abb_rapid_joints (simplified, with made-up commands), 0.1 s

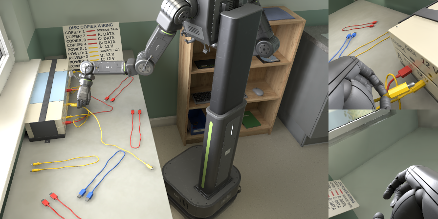R joints -44 9 -6 128 -52 22 40, 337 -104 1063, 83 27 -49, 37 40 84, 13, tips 14 21 90, 14 58 91, 5 36 63, -9 34 56, -18 33 50. L joints 20 10 44 65 -47 -80 114, 361 589 884, 18 26 -95, 84 -55 0, 0, tips 14 -31 90, 16 -43 91, 5 -38 52, -9 -36 47, -18 -35 43. Torso joints 912. Base. Camera -799 1030 1783, 59 -52 -62, -65 -76 1
T_ROB_R: MoveAbsJ [-44.3,8.5,-6.2,128.5,-52.1,21.6,40.4], v10, fine, tool0;
T_ROB_R: g_MoveTo 12.9;
T_ROB_R: Set_thumb [14.1,21.4,90.5];
T_ROB_R: Set_index [14.2,57.8,91.4];
T_ROB_R: Set_middle [4.8,36.1,62.5];
T_ROB_R: Set_ring [-8.6,34.1,55.6];
T_ROB_R: Set_little [-18.0,33.0,50.0];
T_ROB_L: MoveAbsJ [20.1,9.8,43.9,64.8,-47.5,-80.5,114.1], v10, fine, tool0;
T_ROB_L: g_MoveTo 0.0;
T_ROB_L: Set_thumb [14.3,-31.4,90.0];
T_ROB_L: Set_index [16.0,-43.4,91.3];
T_ROB_L: Set_middle [5.1,-38.0,52.2];
T_ROB_L: Set_ring [-8.8,-35.8,46.8];
T_ROB_L: Set_little [-18.3,-35.3,42.8];
Set_torso [911.5];
Set_base [0.0,0.0,0.0];

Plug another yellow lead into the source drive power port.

T_ROB_R: MoveAbsJ [-44.3,8.5,-6.1,128.4,-52.0,21.7,40.4], v10, fine, tool0;
T_ROB_R: g_MoveTo 13.2;
T_ROB_R: Set_index [14.2,57.5,91.4];
T_ROB_R: Set_middle [4.7,36.1,62.7];
T_ROB_R: Set_ring [-8.6,34.1,55.7];
T_ROB_R: Set_little [-17.5,33.3,49.4];
T_ROB_L: MoveAbsJ [27.0,12.2,47.0,52.8,-53.6,-79.7,121.9], v500, fine, tool0;
T_ROB_L: Set_thumb [17.2,-47.5,79.7];
T_ROB_L: Set_index [19.6,-28.1,79.1];
T_ROB_L: Set_middle [5.1,-38.1,52.2];
T_ROB_L: Set_ring [-9.0,-36.0,46.4];
T_ROB_L: Set_little [-18.0,-35.3,42.9];
